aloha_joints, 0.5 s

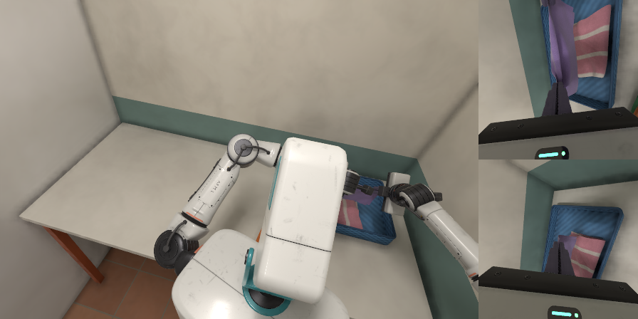R joints 118 42 -108 92 -97 54 126, 661 -178 222, 68 19 -71, -66 -27 -70, 3. L joints 121 1 -107 81 -101 82 9, 601 -1 223, 68 20 -71, -66 -26 -71, 2. Torso joints 241. Base. Camera -123 -18 887, 63 36 -69, 55 -83 7
[2.118, 0.014, -1.875, 1.406, -1.771, 1.436, 0.163, 0.02, 2.058, 0.729, -1.882, 1.604, -1.686, 0.939, 2.194, 0.02, 0.241, 0.000, 0.000, 0.000]

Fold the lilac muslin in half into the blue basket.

[2.078, 0.075, -2.000, 1.403, -1.962, 1.336, 0.168, 0.03, 1.947, 0.576, -1.887, 1.444, -1.857, 0.734, 2.326, 0.00, 0.242, 0.000, 0.000, 0.000]
